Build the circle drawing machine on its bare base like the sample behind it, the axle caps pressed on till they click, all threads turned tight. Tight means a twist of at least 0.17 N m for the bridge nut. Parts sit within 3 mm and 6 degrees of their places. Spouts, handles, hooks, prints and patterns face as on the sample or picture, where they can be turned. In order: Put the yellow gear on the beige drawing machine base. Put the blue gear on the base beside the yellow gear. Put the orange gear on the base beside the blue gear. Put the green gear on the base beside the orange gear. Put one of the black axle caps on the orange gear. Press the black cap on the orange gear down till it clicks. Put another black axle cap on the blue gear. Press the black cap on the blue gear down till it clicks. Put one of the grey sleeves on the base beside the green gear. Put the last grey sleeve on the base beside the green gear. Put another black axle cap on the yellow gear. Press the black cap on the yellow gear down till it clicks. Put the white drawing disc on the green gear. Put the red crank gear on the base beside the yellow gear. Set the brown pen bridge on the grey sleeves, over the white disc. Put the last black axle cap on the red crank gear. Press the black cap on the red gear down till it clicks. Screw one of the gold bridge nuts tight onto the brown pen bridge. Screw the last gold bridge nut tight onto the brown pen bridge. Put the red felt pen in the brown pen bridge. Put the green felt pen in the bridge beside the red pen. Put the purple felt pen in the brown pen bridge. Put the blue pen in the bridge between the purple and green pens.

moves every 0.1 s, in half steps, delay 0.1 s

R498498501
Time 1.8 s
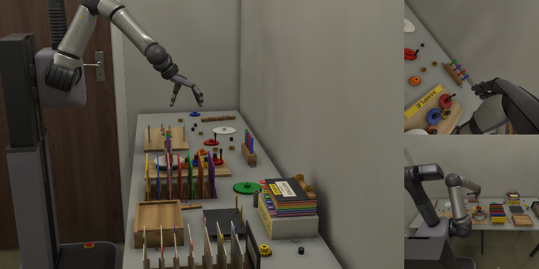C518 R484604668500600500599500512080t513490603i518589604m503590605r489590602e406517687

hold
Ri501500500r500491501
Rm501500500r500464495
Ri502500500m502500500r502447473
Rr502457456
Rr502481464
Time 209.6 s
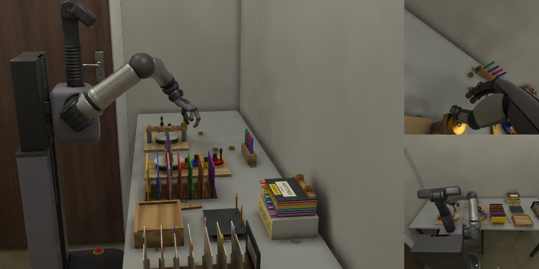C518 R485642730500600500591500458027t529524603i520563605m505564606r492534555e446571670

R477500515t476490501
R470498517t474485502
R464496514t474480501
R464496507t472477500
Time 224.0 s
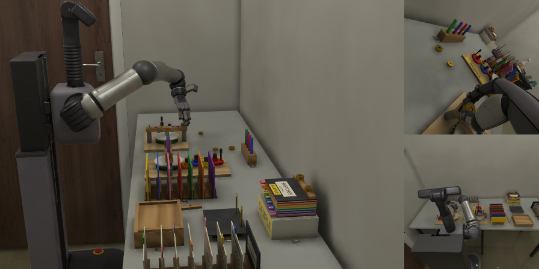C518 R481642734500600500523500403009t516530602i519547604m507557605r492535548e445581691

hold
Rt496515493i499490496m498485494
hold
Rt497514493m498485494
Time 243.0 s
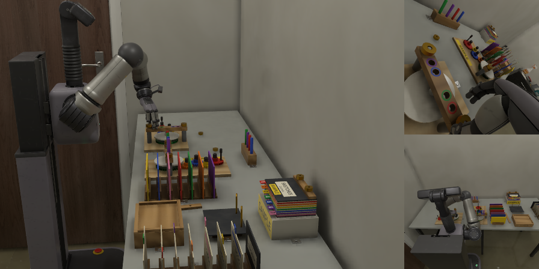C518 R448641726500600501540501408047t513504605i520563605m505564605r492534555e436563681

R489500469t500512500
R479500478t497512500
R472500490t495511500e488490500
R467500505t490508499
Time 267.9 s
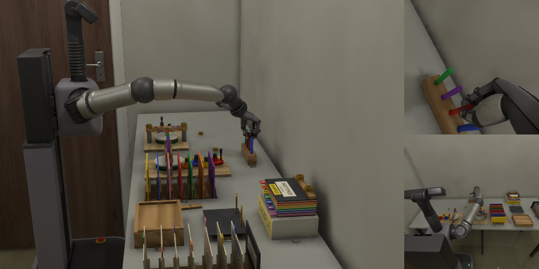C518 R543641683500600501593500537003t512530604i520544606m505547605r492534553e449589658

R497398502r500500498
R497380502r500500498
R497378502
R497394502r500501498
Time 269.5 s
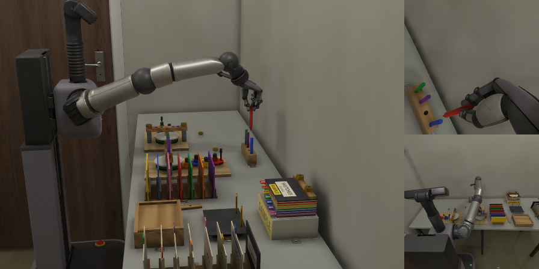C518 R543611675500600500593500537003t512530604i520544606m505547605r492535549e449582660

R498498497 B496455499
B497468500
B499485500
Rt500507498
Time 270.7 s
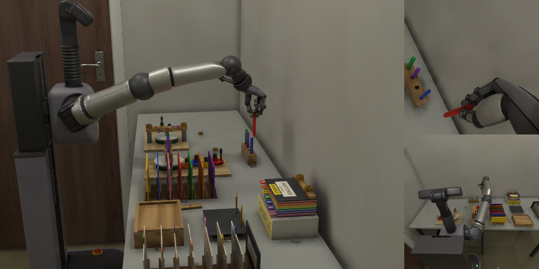C518 R544612657500600500593500537003t512530604i520544606m505547605r492535549e450582641

R460466531500482500500t500508498r500501499
R433476555500468500500
R410490570500458500500
R398500578500452500500t501509497m500495498
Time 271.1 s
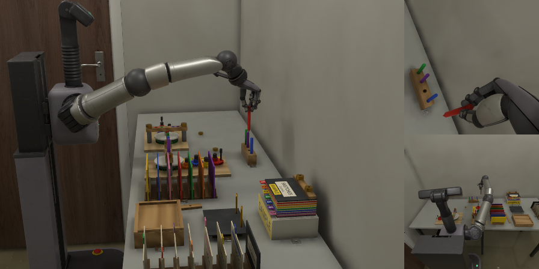C518 R538607662500600500589500546003t512530605i520544606m505547605r492536548e447579638

R394506583500450500500t501510497i499495498r500500499
R394508586500448500500m499494498
R394510586500448500500
R392510584501450502500
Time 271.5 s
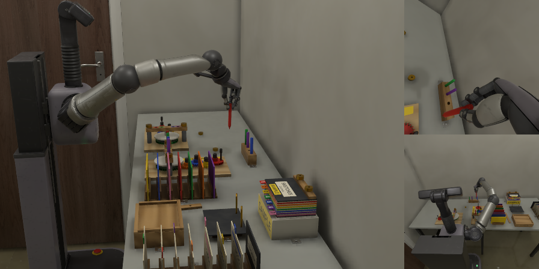C518 R521608675500600500573500569002t512530604i520544605m505547605r492536547e439574628

R394508583501450502500
R394508583501450502500
R395508585500448500500
R396510582500450500500
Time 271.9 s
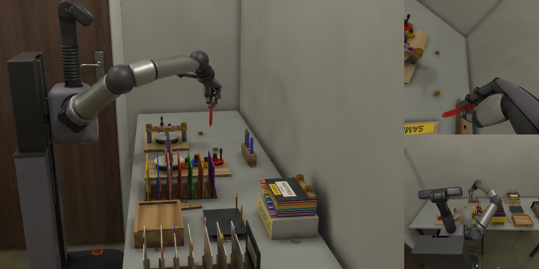C518 R504610688500600500551500586002t512530604i520543605m505546606r492536547e436573623

R396510582500450500500
R394510583501450502500
R395510585499450503500
R395510585498448501500
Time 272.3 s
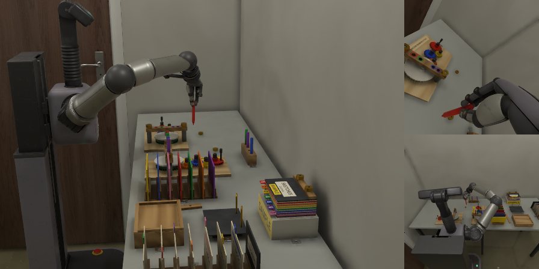C518 R488612701500600500525500597002t512530604i520543605m505546606r492536547e435573623

R397510584500450500500
R395510585500450500500
R394510583501450502500
R396510582501450502500
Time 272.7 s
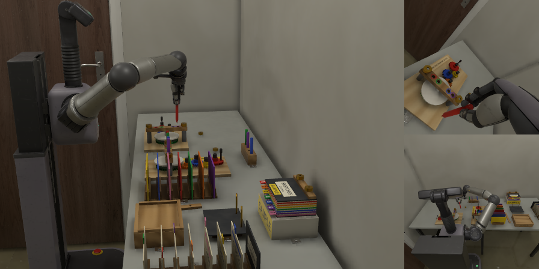C518 R471614714500600500498500600002t512530604i520543605m505546606r492536547e437572627

R397512581501450502500
R403516578500452500500
R423526562500462500500
R446532542500474500500
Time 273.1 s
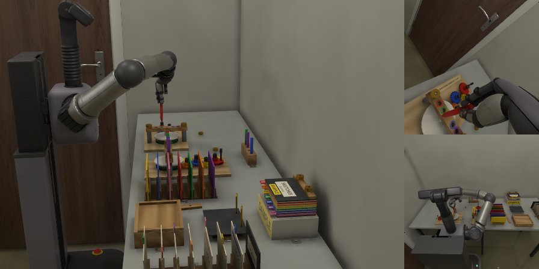C518 R455616727500600500471500596002t512530604i520543605m505546606r492536547e441571635

R472526523
hold
hold
hold
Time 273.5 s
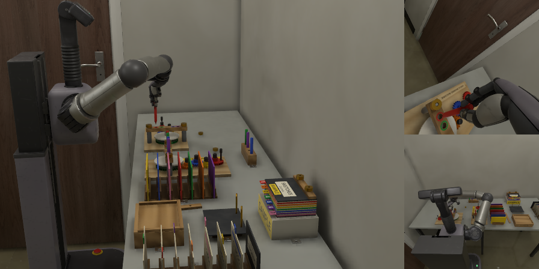C518 R451620731500600500463500593002t512530604i520543605m505546606r492536547e443572639

Ri499496499m500493497
hold
R500504500
R499512503
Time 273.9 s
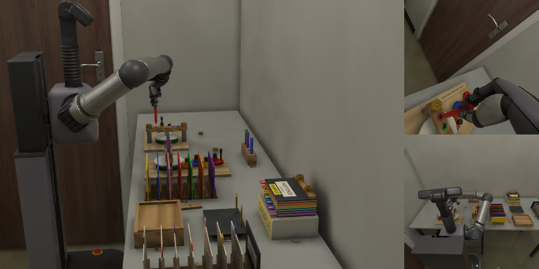C518 R450620731500600500463500593002t512530605i520543606m505546606r492536547e443572639

R499528503
R498546501
R499556498
R497558495
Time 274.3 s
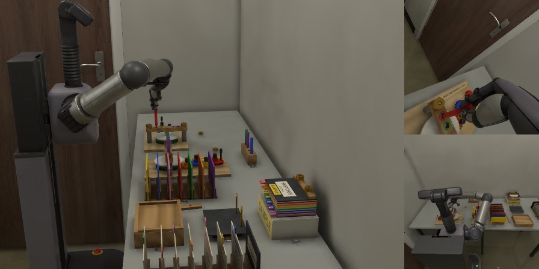C518 R451625731500600500463500593002t512530605i520543606m505546606r492536547e444573639

R499546496
R498528497
hold
hold
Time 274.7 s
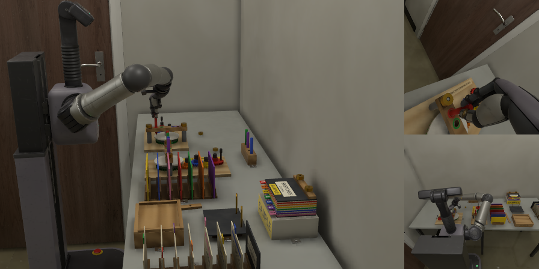C518 R450632730500600500463500593002t512530605i520543606m505546606r492536547e446575639

hold
hold
Rt500505498i500498499m500497498
Rt500501500i500499500m500499500
R499496503t500499500i500502500m500502500
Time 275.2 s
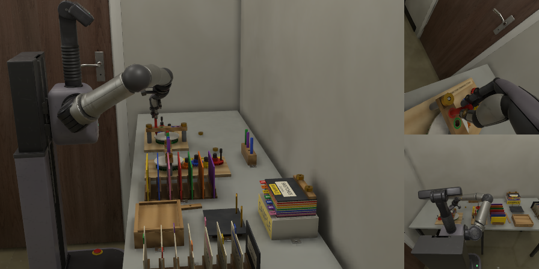C518 R450632730500600500463500593002t512529605i520543606m505546606r492536547e446575639

R499494503t500497500i499503500m500503500
R499480503t500496500i500506501m500504500
R503464501t501493500i501515501m500508500r500499502
R514446496500506500500t501492500i500516500m500510500r500499504
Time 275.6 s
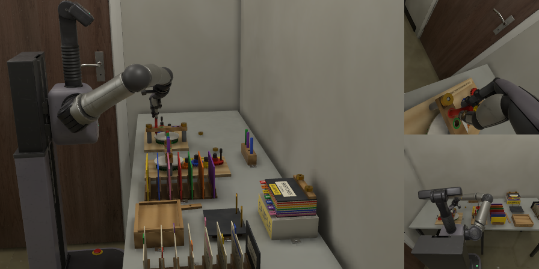C518 R450631730500600500463500593007t512526605i519543606m505549606r492536547e445575639

R533440488500514500500t501495499i500510498r500499504
R561456480500528500500t500498500m500504500r500499505
R589478471500538500500r500499504
R607498466500544500500r500499504
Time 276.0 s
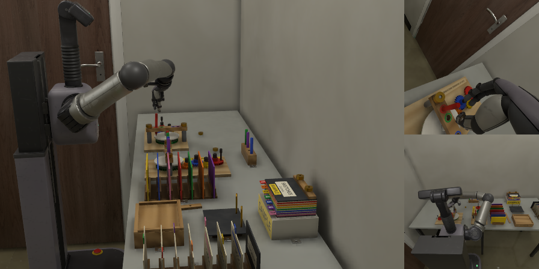C518 R455623729500600500469500595026t513520604i520558605m505559606r492534552e443573637

R615508464500548500500t500501500
R616510463500548500500r500500501
R616512463499550498500
R616510463499550498500
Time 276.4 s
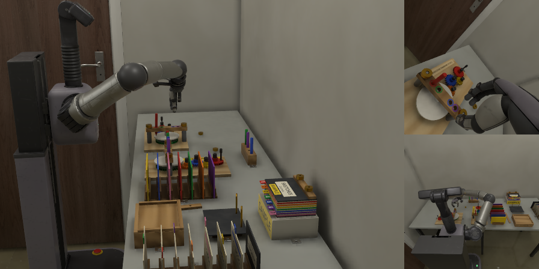C518 R473623723499600500494500600026t512520605i520558605m505559606r492534555e443573635

R616512463499550498500
R616510463500548500500
R616512463500548500500
R616512463499548498500
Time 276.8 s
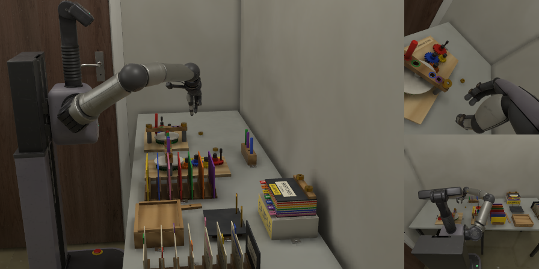C518 R491625717499600500521500598026t512520605i520558605m505559606r492534555e444574636

R616512463499550498500
R616510463499550498500
R616510463499550498500
R615510461499550498500
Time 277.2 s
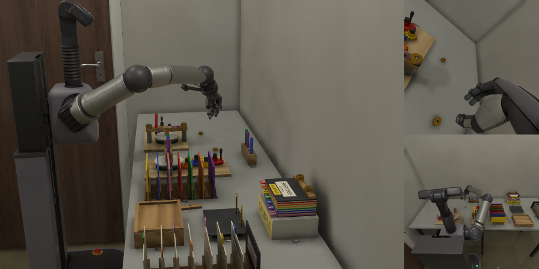C518 R511627711499600500546500589026t512520605i520558605m505559606r492534555e447576640

R615510464499548498500
R615512464499548498500
R607516466499546498500
R584526474499536498500
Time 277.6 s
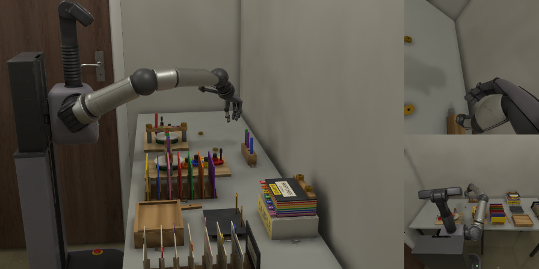C518 R529629704499600500569501573026t512520605i520558605m505559606r492534555e451581649

R554530484500524500500
R526524493
R509514496
R502504499501502497500
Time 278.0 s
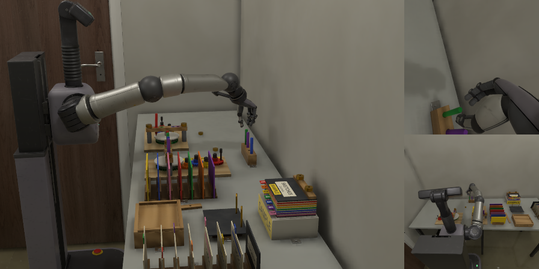C518 R541634701499600500580501561026t512520605i520558605m505559606r492534555e455589657

hold
hold
hold
hold
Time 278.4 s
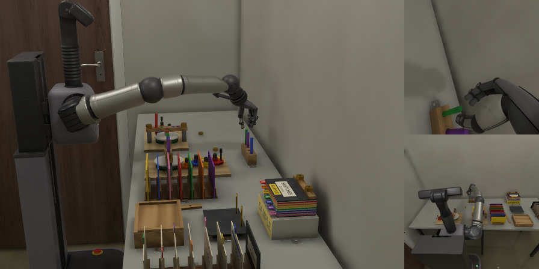C518 R541634700500600500580500560026t512520605i520558605m505559606r492534555e455589657

hold
hold
R497496502
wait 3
R497510502t500505500i500496500m500495500
R498522504t500506500i500495500m500494500
R498534504497500499500t500506500i500495500m500494500
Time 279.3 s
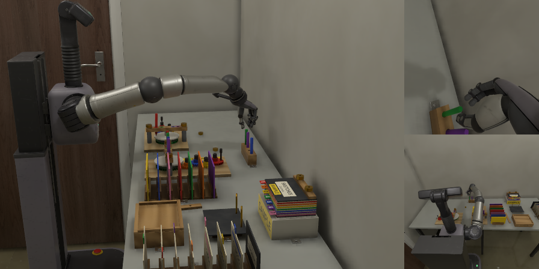C518 R541635701500600501580500560021t512522605i520556605m505557606r492534555e455589657

R498538504t500505500i500495500m500494499
R498528501t500505500i500495500m500494500
R498516501500500500500t500505500i500495500m500494500
Rt500505500i500495500m500495500
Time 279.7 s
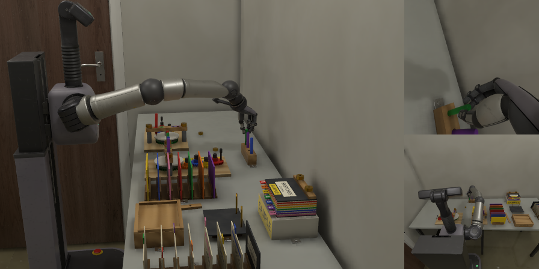C518 R541640701500600499580500560008t513529605i520550605m505549606r492534555e456591656

Ri500495500m500494500
Rt500504499i499499500m500498499
Rt501509497i499497499m500497498r500500498
Rt501511496i499497498m500497497
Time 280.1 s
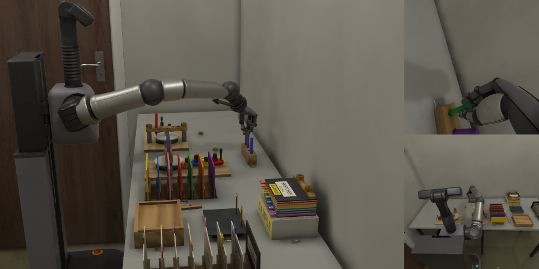C518 R541641701500600500580500560004t513530605i520548606m505546606r492534555e456591656

Ri499495497r500500497
Rt501510497i499493498m500494498
Rr500500498
Ri498493498r500500498
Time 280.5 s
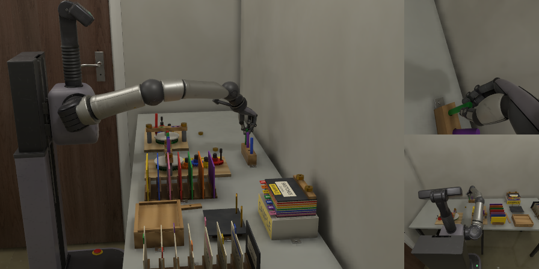C518 R541641701500600500580500560002t513532605i521548606m505546605r492534552e456591656

hold
Ri498493497m500497498r500500498
hold
Rt500509497m500498499r500501498
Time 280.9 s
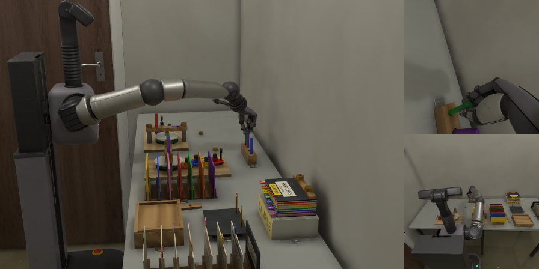C518 R541641701500600500580500560001t513532605i520548606m505544605r492534550e456591656

R498490501t500507497i498494498m500499499
R498474501
R497452502r500501500
R497430502t500507498
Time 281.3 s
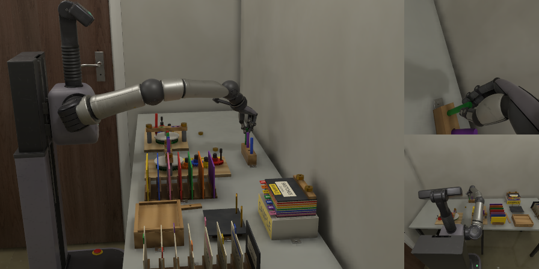C518 R541639701500600500580500560002t513532604i520548606m505545605r492535548e456591656

R481420508500494500500
R458424516500482500500
R428438525500470500500
R405456533500458500500
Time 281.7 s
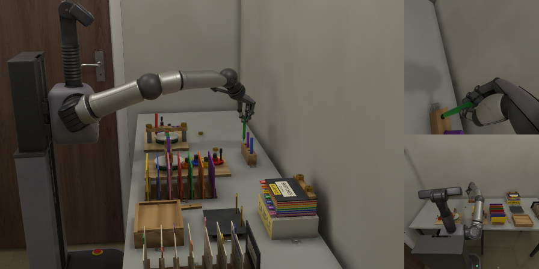C518 R538628702500600500577500564002t513532604i520549606m505545605r492535549e454586656

R389472539500452500500
R382480543500448500500t500508498i499493498
R379484545500448500500t500509497i499492497r500500499
R379486545500448500500t500510497m500497499
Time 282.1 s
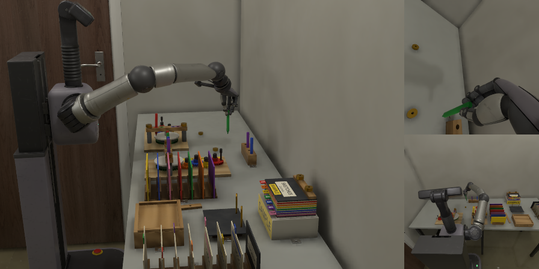C518 R521623708500600500558500581002t513532605i520548606m505545605r492535548e449578647

R378486543500448500500r500501499
R379486545500446500500
R380486542499446503500
R381486544499446503500
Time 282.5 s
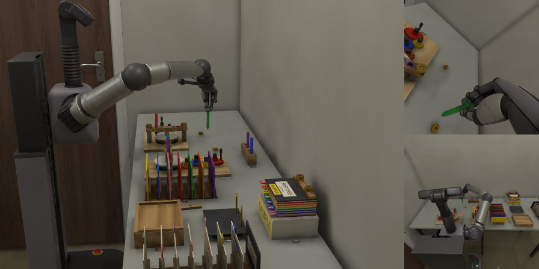C518 R502621715501600500532500595001t512532605i521547605m505545605r492536547e445574640

R381486544499448503500
R381486544500448500500
R381486544500448500500
R381486544500448500500
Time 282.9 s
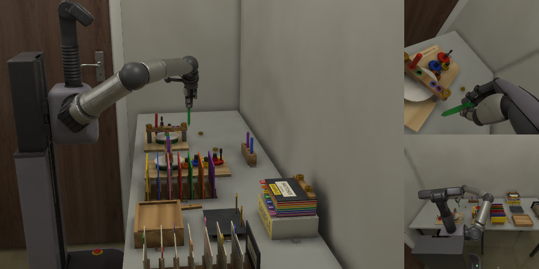C518 R483619722500600500504500600001t512532605i521547605m505545605r492536547e444573637

R381488544500448500500
R382490543500448500500
R397500536498454501500
R422514527499466503500
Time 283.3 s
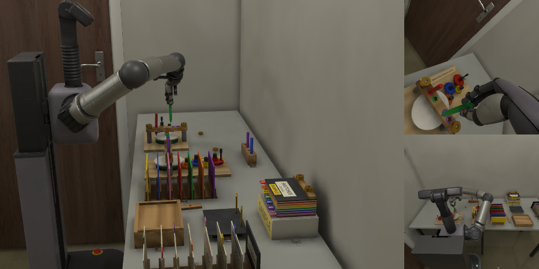C518 R464617729501600500475501597001t512532605i521547605m505545605r492536547e443572639

R453520516501480502500t502510497
R478516510501490502500
R491508504
hold
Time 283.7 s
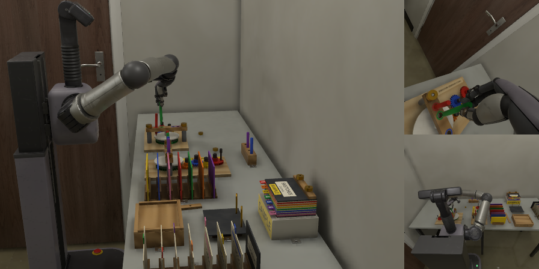C518 R457620731500600500463500593001t513532605i521548605m505545605r492536547e445573640

hold
hold
R502504503
R504508507
R503512508
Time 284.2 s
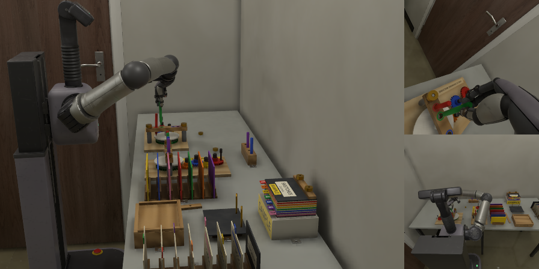C518 R457620731500600500463500593001t513532605i521548605m505545605r492536547e445573641

R502516506
R498530501
R499546498
R499556496t502510497i497492497
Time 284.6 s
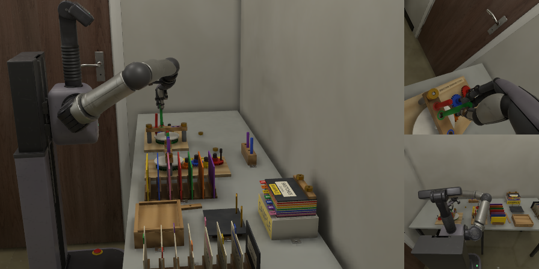C518 R457624732500600500463500593001t513532605i521548605m505545605r492536547e446574641

R500554493
R499538496
hold
hold
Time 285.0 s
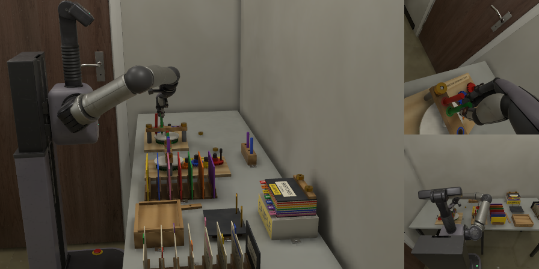C518 R457631731500600500463500593002t513532605i520548606m505545605r492536547e447577641

R498502501
hold
Rm500498499
hold
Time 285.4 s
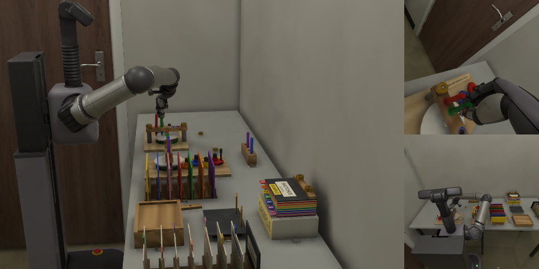C518 R457632731500600500463500593002t513532605i520548606m505545605r492536547e447577640

Rt501508497i499494498
R498498501t500503499i500498499m500499500
Rt500499500i500501500m500501500
R500496500t500498500i499502500m500502500
R500492500t500497500i500503500m500504500
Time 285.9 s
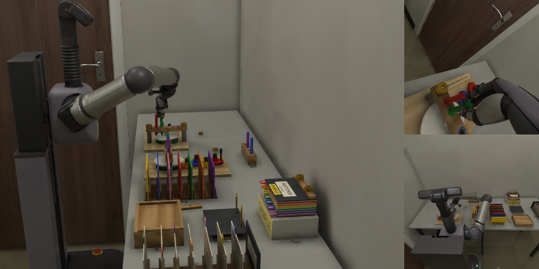C518 R457632731500600500463500593004t513531605i521550606m505545605r492536547e447577640

R501480502t500496500i500504500m500505500
R501464502t500490500i500510500m500513500r500498503
R509446496500506500500i499507500m500510500r500499504
R524438489500512500500r500499504
